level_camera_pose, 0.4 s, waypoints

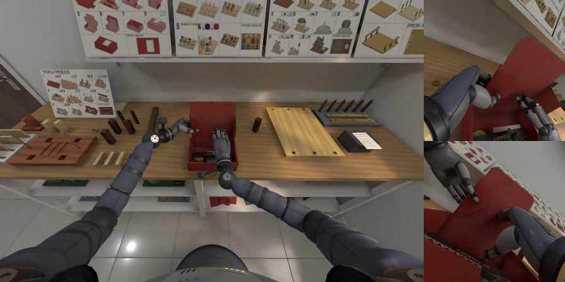R 18 537 483, -11 53 84, -7 -85 53, 96, tips 14 -9 124, 21 106 124, 4 106 125, -12 107 122, -28 105 102. L -73 486 526, 92 38 14, 13 5 -99, 6, tips 14 -36 122, 20 -57 125, 4 -57 124, -13 -59 121, -27 -58 109. Base. Head 0 48. Camera 1473, 0 74 67, 100 0 0
R504634371489553584493415553096t500500500i500500500m500500500r500500500l500500500 L482621382592538514513505401006t500500500i500500500m500500500r500500500l500500500 B500500500 E500500

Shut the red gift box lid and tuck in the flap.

R505638371489555583492417555096t502469484m500501500 L483622381592538513512505401000t501499500i500506499m500504499 E501500
